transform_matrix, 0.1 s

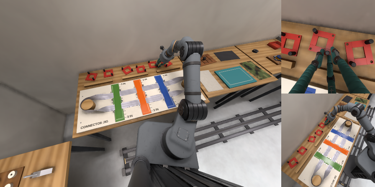R 761 70 7, 34 28 -90, 91 -33 24, 28. Base. Camera 8 175 671, 52 5 -86, 9 -100 0
matrix: 0.227 0.913 0.339 0.761 0.901 -0.329 0.284 0.070 0.371 0.241 -0.897 0.007; gripper: 0.028
base: 0.000 0.000 0.000

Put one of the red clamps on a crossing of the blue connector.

matrix: 0.227 0.912 0.340 0.761 0.900 -0.330 0.284 0.071 0.371 0.241 -0.897 0.004
